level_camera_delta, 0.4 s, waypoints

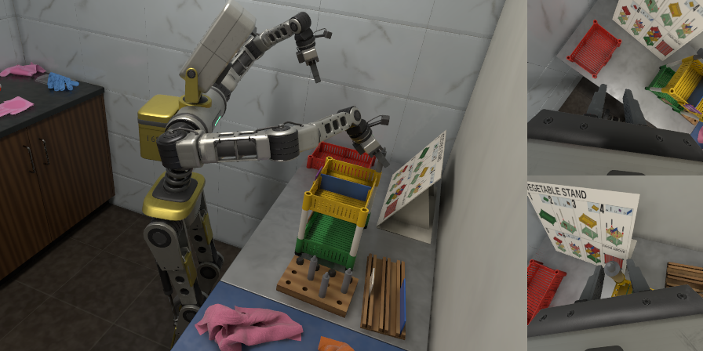R 451 653 1223, 70 71 10, 14 0 -99, 40. L 241 496 1536, 42 91 1, 3 0 -100, 30. Base. Camera 936, 4 52 85, 100 -9 0

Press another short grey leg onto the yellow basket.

R493460497500501500500 L500500500501499500500 B500500500
